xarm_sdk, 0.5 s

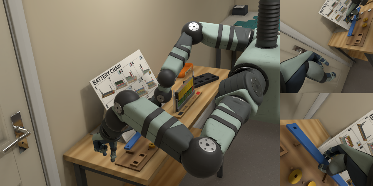R 500 73 864, 1 -2 -100, 100 8 1, 18, tips 12 24 104, 20 54 105, 5 55 105, -8 34 52. L 413 419 993, 0 0 -100, -94 35 1, 16, tips 13 -19 105, 13 -60 105, 5 -36 62, -9 -34 55. Base. Camera -142 1116 1623, 47 -77 -43, -87 -49 -7
right.set_servo_cartesian([499.6, 73.0, 864.3, 179.3, 1.1, 94.5])
right.set_gripper_position(190)
right.move_thumb(12.4, 23.9, 104.0)
right.move_index(20.2, 54.4, 105.3)
right.move_middle(4.5, 54.6, 104.9)
right.move_ring(-8.1, 34.2, 52.2)
left.set_servo_cartesian([412.6, 419.5, 993.0, 179.7, 0.0, -110.5])
left.set_gripper_position(171)
left.move_thumb(13.2, -19.2, 104.9)
left.move_index(12.8, -59.6, 105.3)
left.move_middle(4.8, -36.4, 62.4)
left.move_ring(-8.6, -33.9, 55.0)
base.move(0.0, 0.0, 0.0)

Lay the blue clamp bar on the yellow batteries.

right.set_servo_cartesian([518.7, -41.5, 928.3, 179.7, 1.0, 93.0])
right.set_gripper_position(39)
right.move_thumb(14.3, 39.6, 99.1)
right.move_index(19.1, 44.3, 102.3)
right.move_middle(5.3, 46.7, 102.0)
right.move_ring(-8.1, 34.2, 48.9)
left.set_servo_cartesian([412.8, 418.7, 993.2, 179.7, 0.0, -110.5])
left.set_gripper_position(175)
left.move_thumb(13.1, -19.3, 104.9)
left.move_index(13.0, -59.1, 105.4)
left.move_middle(4.7, -36.5, 62.6)
left.move_ring(-8.6, -33.5, 54.3)
